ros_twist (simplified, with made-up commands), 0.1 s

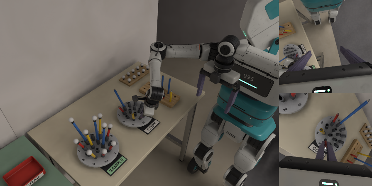R 476 -351 97, -7 -42 -90, -70 -63 35, 11. L 372 -29 356, 0 0 -100, 0 100 0, 128. Base. Camera 1049 285 988, -50 -57 -65, -75 66 0

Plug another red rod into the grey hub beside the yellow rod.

right_twist: {linear: {x: 0.004, y: -0.005, z: -0.027}, angular: {x: 0.00, y: 0.00, z: 0.00}}
right_gripper: {position: 0.000}
left_twist: {linear: {x: 0.000, y: 0.000, z: 0.000}, angular: {x: 0.00, y: 0.00, z: 0.00}}
left_gripper: {position: 0.128}
cmd_vel: {linear: {x: 0.000, y: 0.000}, angular: {z: 0.00}}
